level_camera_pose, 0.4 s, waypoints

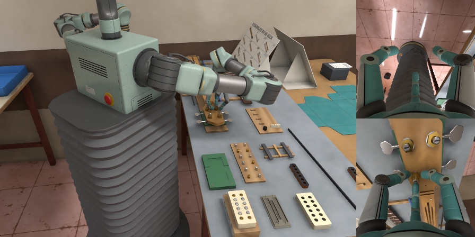R 167 650 1101, 0 100 1, -81 -1 59, 27, tips 0 -22 147, 18 11 147, -19 11 146. L -283 521 1396, 1 100 0, 76 0 64, 80, tips 0 48 147, 42 -24 146, -41 -24 146. Base. Camera 709, -1 55 84, 100 2 0
R542662525500600501419499559027t500500500i500500500m500500500 L429630599501600500576500564080t500500500i500500500m500500500 B500500500

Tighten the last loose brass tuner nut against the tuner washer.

R540656525500600500400500506028 L429630599501600500576500564079 B499500500
